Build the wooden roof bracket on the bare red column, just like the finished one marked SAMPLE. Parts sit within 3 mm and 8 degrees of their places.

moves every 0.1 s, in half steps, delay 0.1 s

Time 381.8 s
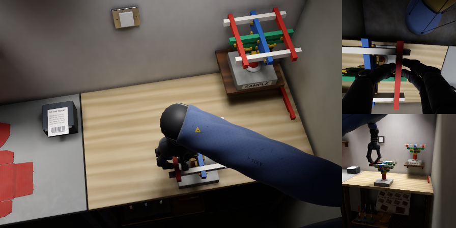C562 R496777352494600501402494483010t500482676i515515678m485515678e585665286

R499506498
R499506498
R497506499
R496504498
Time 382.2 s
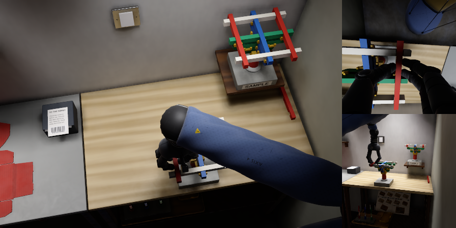C562 R496779352494600501402494483010t500482676i515515678m485515678e585665287

R496500498
hold
hold
Rt500509497i500493498m500493497
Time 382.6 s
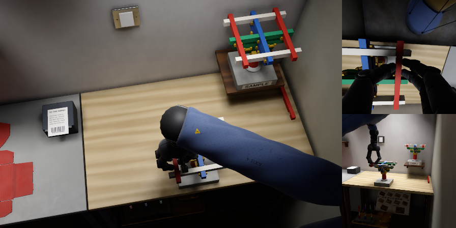C562 R496780352494600501402494483010t500482676i515515678m485515678e585666287

Rt500503499i500497499m500497499
Rt500499500i500501500m500501500
Rt500498500i500502500m500502500
Rt500497500i500503500m500503500
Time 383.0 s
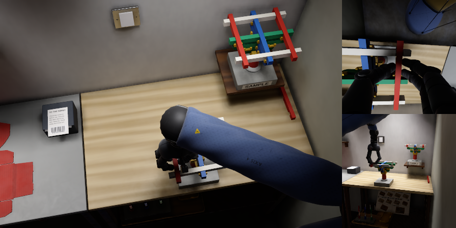C562 R496780352494600501402494483013t500481677i515516678m485516678e585666287

Rt500496500i500504500m500504500
Rt500492500i500508500m500509500
Rt500494500
Ri500506500
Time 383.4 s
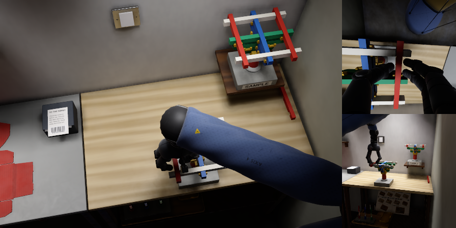C562 R496780352494600501402494483024t500475677i515521678m485522678e585666287

Rm500502500
R497496499
R497484499
R500468500
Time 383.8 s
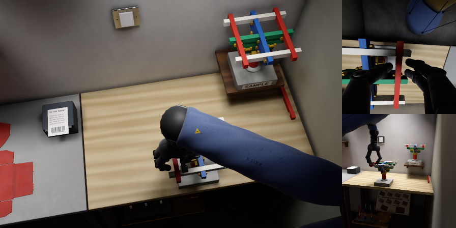C562 R496780352494600501402494483030t500473677i515526678m485525678e585666287

R521456503504506499500
R548452507512510500500
R573452510516512502500e547512415
R590454513516512502500e552520407
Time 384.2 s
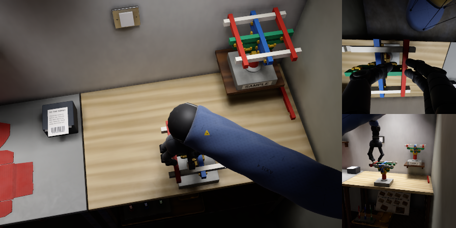C562 R503771354494600507401495487030t500473677i515526678m485525678e588664279

R597464518516512502500e549532411
R601476520516514499500e548540416
R604492521516514499500e546550425
R602506522518512498500e544554428
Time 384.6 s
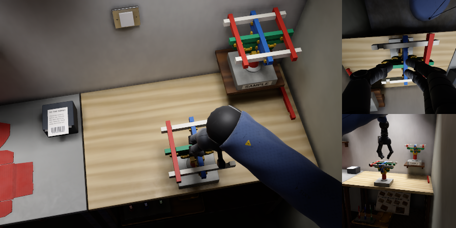C562 R525764358493598519400494496030t500473677i515526678m485525678e598670260

R602520522517512496500
R599528524517514496500
R597534528517514496500
R592540531517514496500e528560455
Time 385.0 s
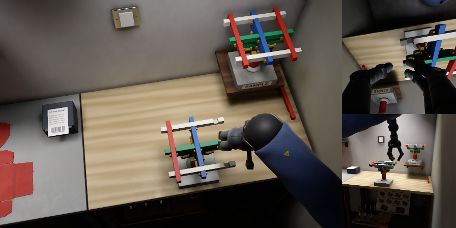C562 R548769364496595531400494505030t500473677i515526678m485525678e607682247

R589546538517514496500e522554464
R582550542517512496500e520554472
R577554548518512495500e517552482
R573556553518514495500e513546491
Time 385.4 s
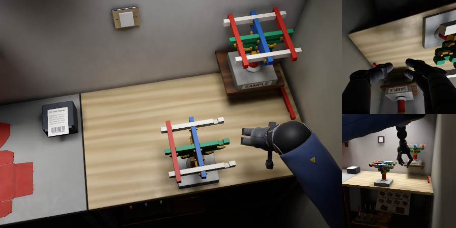C562 R565778371500591540401494512030t500473677i515526678m485525678e611693239

R567558559518514495500e509542503
R559556564517514494500e507534515
R553558570517512494500e504532528
R546558575517512494500e502530537
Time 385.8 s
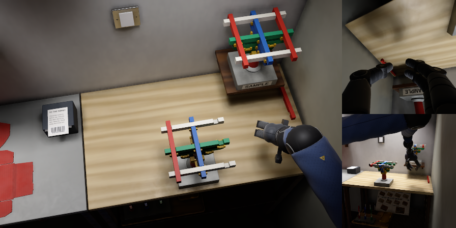C562 R582792386508585551403496523030t500473677i515526678m485525678e613700241

R538558580517514494500e498526549
R533558584517514494500e495526558
R525554586519512492500e493526562
R518550583519512492500
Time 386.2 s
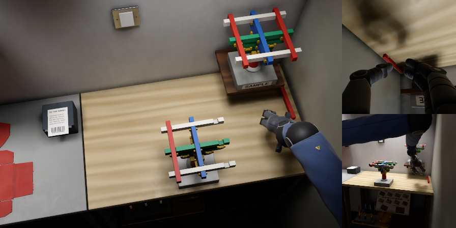C562 R592805403517579559405496531030t500473677i515526678m485525678e612705252

R510544574519512492500e494546557
R504536562517512494500e496554548
R502528547517514494500e496548541
R498518537516512492500e494534535
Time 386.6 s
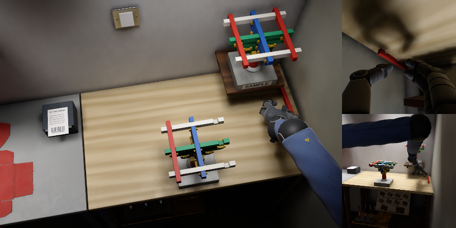C562 R595814418526571566408497540030t500473677i515526678m485525678e611712264

R495512525515510493500e494522528
R493506514511508495500
R494500506507504496500
hold
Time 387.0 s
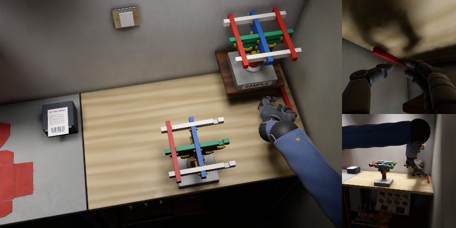C562 R596817423534564569411497546030t500473677i515526678m485525678e610716270

hold
R494518499
R496534501
R508526502
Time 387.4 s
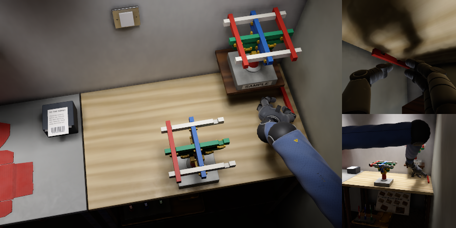C562 R595820423534563570411498546030t500473677i515526678m485525678e610717271

R523504502
R522496500
R513494501
hold
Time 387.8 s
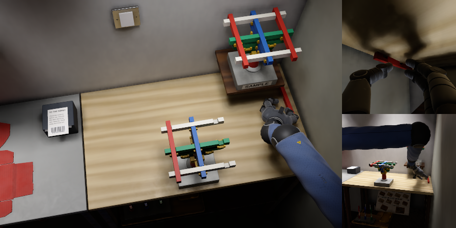C562 R599822424534563570411498546030t500473677i515526678m485525678e610720270

hold
hold
R497496499
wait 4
R500496500
R504496499e499500506
R508496502e498498501
